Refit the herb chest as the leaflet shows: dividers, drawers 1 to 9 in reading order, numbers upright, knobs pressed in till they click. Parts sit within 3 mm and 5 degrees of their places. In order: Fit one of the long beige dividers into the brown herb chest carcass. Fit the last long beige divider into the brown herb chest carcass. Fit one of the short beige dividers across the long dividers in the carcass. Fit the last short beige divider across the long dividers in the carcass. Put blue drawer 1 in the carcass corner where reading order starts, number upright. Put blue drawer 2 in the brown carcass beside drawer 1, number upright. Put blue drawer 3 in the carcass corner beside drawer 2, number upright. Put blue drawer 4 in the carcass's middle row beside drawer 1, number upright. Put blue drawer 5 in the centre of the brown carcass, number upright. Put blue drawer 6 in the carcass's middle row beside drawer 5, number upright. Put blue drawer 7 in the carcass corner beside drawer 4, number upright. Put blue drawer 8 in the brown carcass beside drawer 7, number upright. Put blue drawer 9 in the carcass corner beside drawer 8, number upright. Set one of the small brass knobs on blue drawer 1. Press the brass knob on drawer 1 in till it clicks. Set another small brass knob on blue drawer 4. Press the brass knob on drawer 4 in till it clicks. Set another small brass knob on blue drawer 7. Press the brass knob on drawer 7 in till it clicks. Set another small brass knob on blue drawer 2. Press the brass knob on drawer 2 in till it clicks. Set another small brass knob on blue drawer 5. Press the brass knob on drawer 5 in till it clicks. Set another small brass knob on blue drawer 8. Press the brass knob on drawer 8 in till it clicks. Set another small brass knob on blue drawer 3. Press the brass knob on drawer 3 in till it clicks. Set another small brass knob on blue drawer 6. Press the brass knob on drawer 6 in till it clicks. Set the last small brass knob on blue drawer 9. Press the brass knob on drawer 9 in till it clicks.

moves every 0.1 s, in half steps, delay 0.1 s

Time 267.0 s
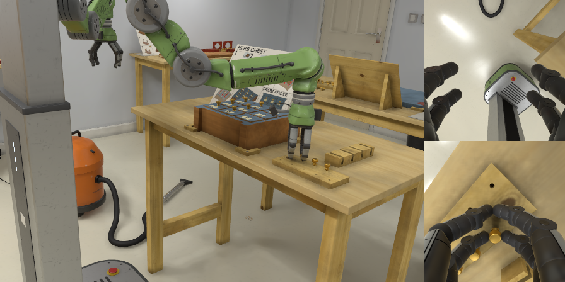C518 R563595525500600500513500599000t518492646i518506646m482515646r482486646e486535517 L390560691500600500598500478083t518549646i518450646m482451647r482550647e389518617

R498474499t500504499i500495498m500493498r500507498
R499454502t500502500i500498499m500495499r500504499
R498440511500496500500t500501499
R494444542500484500500m500495498
R491454575500472500500
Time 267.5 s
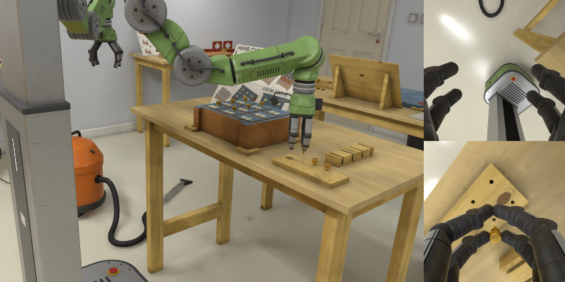C518 R563586526501600500512500599000t518493646i518506646m482515647r482487646e486533517 L390560691500600500598500478083t518549646i518450646m482451647r482550647e389518617

R489460596501466503500
R488464602501464503500
R488468602500464500500
R488468602500462500500
R489466600502462501500
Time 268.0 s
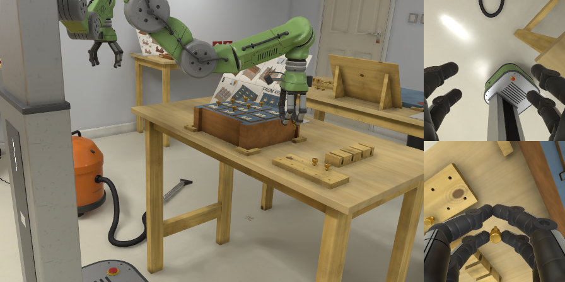C518 R560576550500600499482501598000t518492646i518505646m482515646r482487647e488530526 L390560691500600500598500478083t518549646i518450646m482451647r482550647e389518617

R489466600503462499500i500497499
R486468601503464499500
R487470599502464501500
R490490587502468501500
R491512568502474501500
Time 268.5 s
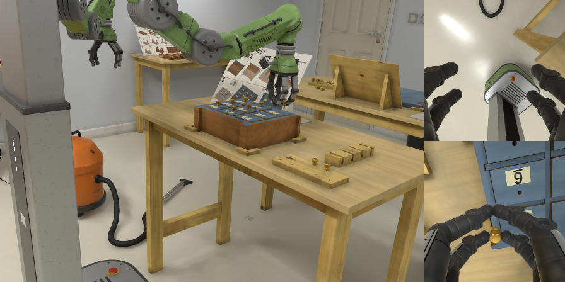C518 R557568578500600499450500587000t518492646i518505646m482515646r482487647e493523539 L390560691500600500598500478083t518549646i518450646m482451647r482550647e389518617

R493526539503484499500
R497526512
R498516496
R499504494
hold
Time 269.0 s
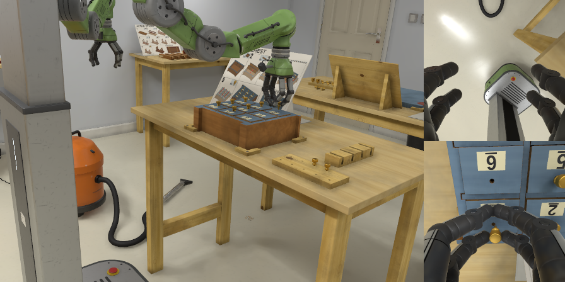C518 R556573588500600500439500579000t518492646i518505646m482515646r482487647e493522544 L390560692500600500598500478083t518549646i518450646m482451647r482550647e389518617

hold
hold
hold
hold
R501498496
hold
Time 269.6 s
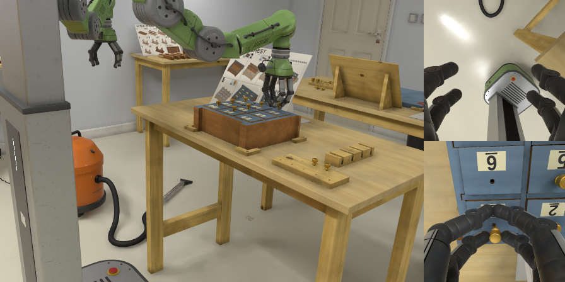C518 R556573588500600500439500579000t518492646i518505646m482515646r482487647e493522544 L390561692500600500598500478083t518549646i518450646m482451647r482550647e389518617

hold
hold
R499502497
R501506496498500499500
R501508496
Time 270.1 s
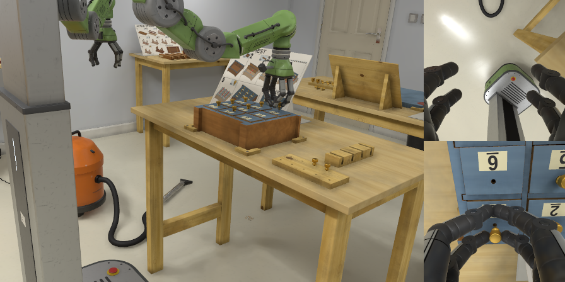C518 R556573588500600500439500580000t518492646i518505646m482515646r482487647e493522544 L390560691500600500598500478083t518549646i518450646m482451647r482550647e389518617

R499506497500500500500
hold
hold
hold
R498504499
R498508499
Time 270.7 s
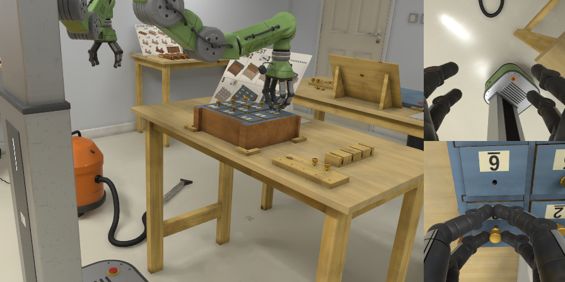C518 R556574587500600500439500580000t518492646i518505646m482515646r482487647e493522544 L390560691500600500598500478083t518549646i518450646m482451647r482550647e389518617

R499510497
R499508497
Rt500499500i500501500m500497499r500502499
Rt500493501i500508501m500501500r500497500
Rt500490501i500513501m500504500r500494500
